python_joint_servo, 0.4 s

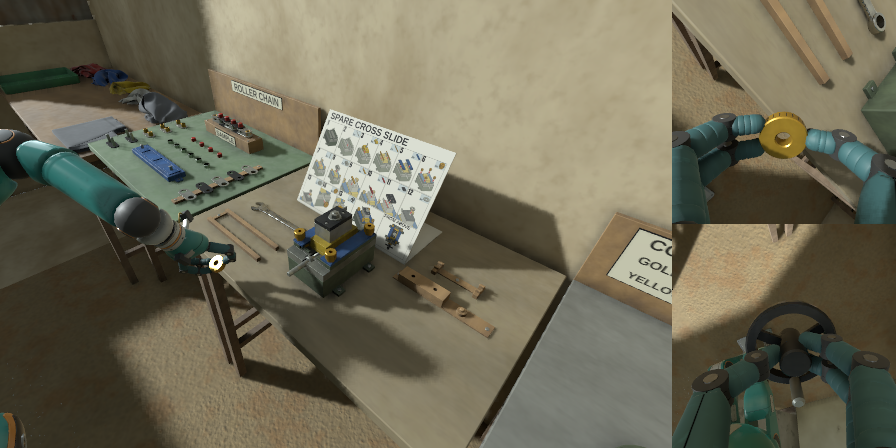R joints 102 118 -70 139 -73 81 -26, 328 -348 905, 0 0 -100, -31 -95 0, 15, tips 0 -10 144, 12 21 146, -12 23 146. L joints 120 70 -90 120 -114 71 42, 563 162 887, 52 1 -86, 64 -67 38, 31, tips 0 25 129, 12 -23 131, -12 -23 131. Torso joints 378. Base. Camera 333 -430 1453, 58 55 -61, 70 -72 2
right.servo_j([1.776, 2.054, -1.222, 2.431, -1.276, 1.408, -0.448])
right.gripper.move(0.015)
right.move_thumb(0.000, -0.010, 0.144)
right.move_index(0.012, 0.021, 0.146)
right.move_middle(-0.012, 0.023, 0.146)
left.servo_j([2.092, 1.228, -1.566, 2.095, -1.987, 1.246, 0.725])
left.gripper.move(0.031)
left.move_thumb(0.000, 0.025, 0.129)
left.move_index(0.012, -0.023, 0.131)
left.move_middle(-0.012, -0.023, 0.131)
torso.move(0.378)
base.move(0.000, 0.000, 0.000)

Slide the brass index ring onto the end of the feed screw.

right.servo_j([1.778, 2.051, -1.230, 2.431, -1.280, 1.406, -0.447])
right.gripper.move(0.001)
right.move_thumb(0.000, 0.022, 0.123)
right.move_index(0.012, -0.012, 0.130)
right.move_middle(-0.012, -0.009, 0.131)
left.servo_j([2.089, 0.917, -1.754, 2.143, -2.712, 1.459, 0.815])
left.gripper.move(0.017)
left.move_thumb(0.000, 0.013, 0.125)
left.move_index(0.012, -0.011, 0.126)
left.move_middle(-0.012, -0.012, 0.126)
torso.move(0.380)
